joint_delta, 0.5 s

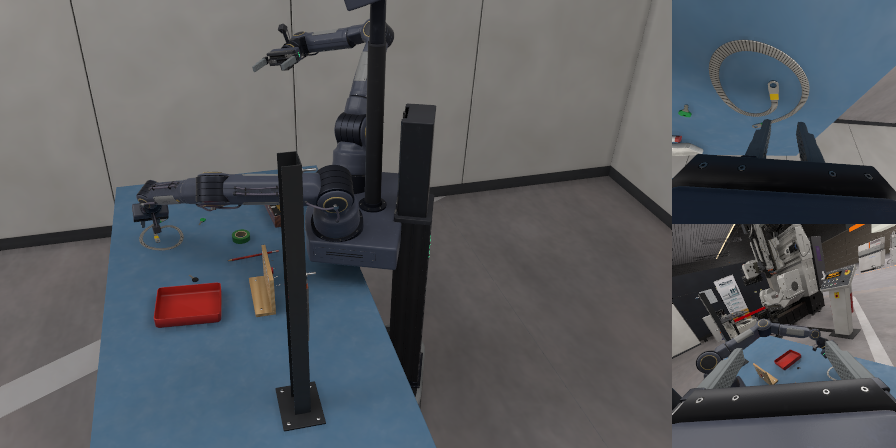R joints 111 21 86 96 46 91 88, 372 -301 509, 29 95 -7, 93 -30 -22, 110. L joints 15 80 37 50 -40 38 130, 721 65 71, 35 -46 -82, 86 50 9, 34. Torso joints 575. Base. Camera -231 1813 1301, 15 -82 -55, -98 -17 0

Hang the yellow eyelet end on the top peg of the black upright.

R499501500500500500500500 L497569518411535533472500 B500500500
